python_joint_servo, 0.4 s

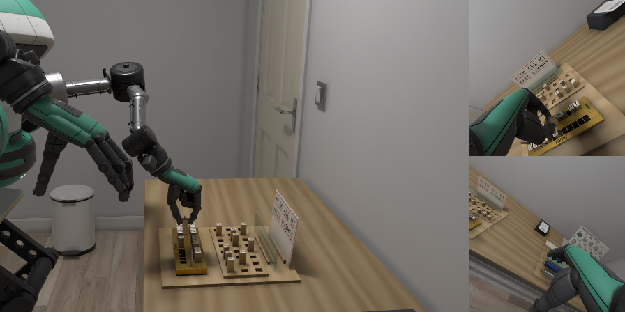R joints -35 70 87 117 90 -98 7, 338 -480 339, 0 0 -100, 100 0 0, 96, tips 15 -12 123, 21 106 124, 4 106 125, -13 107 122, -28 104 102. L joints 108 18 -109 106 55 -76 102, 495 -31 108, 3 0 -100, -100 -9 -3, 3, tips 15 -34 124, 16 -58 125, 7 -45 63, -10 -41 57, -21 -41 52. Torso joints 240. Base. Camera 470 -1180 579, 11 96 -26, 99 -11 4
right.servo_j([-0.615, 1.219, 1.517, 2.044, 1.569, -1.703, 0.123])
right.gripper.move(0.096)
right.move_thumb(0.015, -0.012, 0.123)
right.move_index(0.021, 0.106, 0.124)
right.move_middle(0.004, 0.106, 0.125)
right.move_ring(-0.013, 0.107, 0.122)
right.move_little(-0.028, 0.104, 0.102)
left.servo_j([1.877, 0.316, -1.908, 1.851, 0.965, -1.327, 1.778])
left.gripper.move(0.003)
left.move_thumb(0.015, -0.034, 0.124)
left.move_index(0.016, -0.058, 0.125)
left.move_middle(0.007, -0.045, 0.063)
left.move_ring(-0.010, -0.041, 0.057)
left.move_little(-0.021, -0.041, 0.052)
torso.move(0.240)
base.move(0.000, 0.000, 0.000)

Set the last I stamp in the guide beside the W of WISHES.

right.servo_j([-0.614, 1.219, 1.518, 2.045, 1.569, -1.704, 0.124])
left.servo_j([1.824, 0.296, -1.948, 1.850, 0.905, -1.319, 1.835])
left.gripper.move(0.000)
left.move_thumb(0.016, -0.043, 0.121)
left.move_index(0.018, -0.049, 0.121)
left.move_ring(-0.010, -0.043, 0.056)
left.move_little(-0.021, -0.042, 0.050)
